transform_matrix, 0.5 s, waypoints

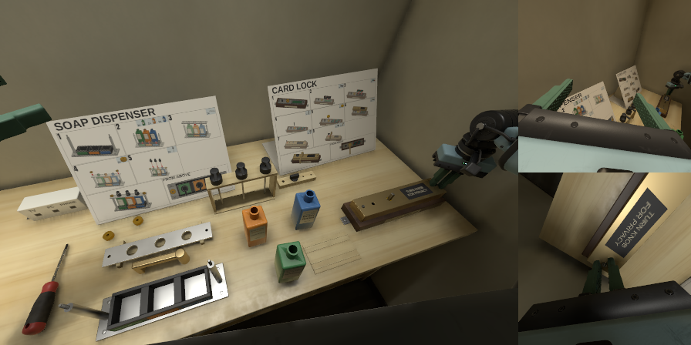R 496 -597 74, 0 0 -100, 52 85 0, 13. L 474 284 421, 76 -65 -7, -65 -75 -14, 110. Base. Head -7 48. Camera 182 -10 551, 66 -8 -74, -13 -99 0
right matrix: -0.853 0.522 0.001 0.496 0.522 0.853 0.003 -0.597 0.000 0.003 -1.000 0.074; gripper: 0.013
left matrix: -0.037 -0.649 0.760 0.474 -0.149 -0.748 -0.646 0.284 0.988 -0.137 -0.069 0.421; gripper: 0.110
base: 0.000 0.000 0.000
head: -0.125 0.840

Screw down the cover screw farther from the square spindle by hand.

right matrix: -0.539 0.842 0.002 0.496 0.842 0.539 0.002 -0.597 0.001 0.003 -1.000 0.074; gripper: 0.007
left matrix: -0.037 -0.649 0.760 0.474 -0.149 -0.748 -0.646 0.284 0.988 -0.138 -0.069 0.421
